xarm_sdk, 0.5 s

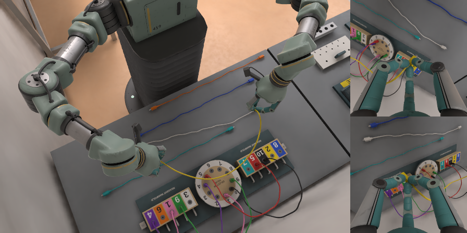R 561 -274 1076, 2 34 -94, 74 62 25, 7, tips 0 -16 147, 9 2 144, -9 2 144. L 561 97 1076, 8 -25 -97, -82 54 -21, 7, tips 0 17 147, 9 -2 143, -9 -2 143. Base. Camera 716 -299 1868, -30 17 -94, 48 88 0
right.set_servo_cartesian([560.8, -274.1, 1076.4, 165.3, -13.9, 133.5])
right.set_gripper_position(40)
right.move_thumb(0.0, -16.3, 147.1)
right.move_index(8.6, 1.8, 143.5)
right.move_middle(-8.7, 2.3, 143.5)
left.set_servo_cartesian([561.1, 97.2, 1076.5, -168.0, -9.1, -125.2])
left.set_gripper_position(41)
left.move_thumb(0.0, 16.5, 147.3)
left.move_index(8.7, -1.7, 143.1)
left.move_middle(-8.6, -1.9, 143.1)
base.move(0.0, 0.0, 0.0)

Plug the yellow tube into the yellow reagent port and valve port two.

right.set_servo_cartesian([674.0, -185.2, 1096.2, 145.4, -10.7, 130.5])
right.set_gripper_position(0)
right.move_thumb(0.0, -14.2, 146.3)
right.move_index(-3.2, -0.4, 137.2)
right.move_middle(2.4, -1.0, 137.4)
left.set_servo_cartesian([660.2, 129.8, 1095.4, -147.2, -8.4, -120.6])
left.set_gripper_position(0)
left.move_thumb(0.0, 14.2, 146.2)
left.move_index(-4.9, 2.0, 134.7)
left.move_middle(5.0, 1.9, 134.6)
